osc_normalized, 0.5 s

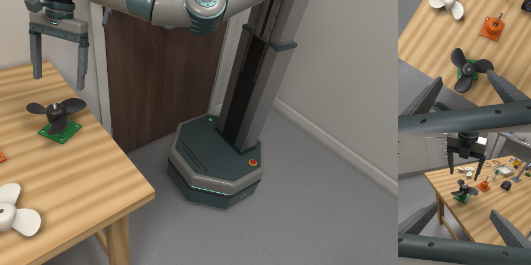R 655 -148 240, 54 63 -56, 79 -62 6, 128. L 804 64 178, 22 17 -96, 69 -72 3, 109. Camera 948 791 684, -50 -52 -69, -80 58 15

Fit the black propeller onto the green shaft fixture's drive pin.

[-0.001, 0.003, 0.001, 0.000, 0.000, 0.000, -1.00, -0.065, 0.017, 0.036, -0.010, -0.050, -0.003, -0.71]
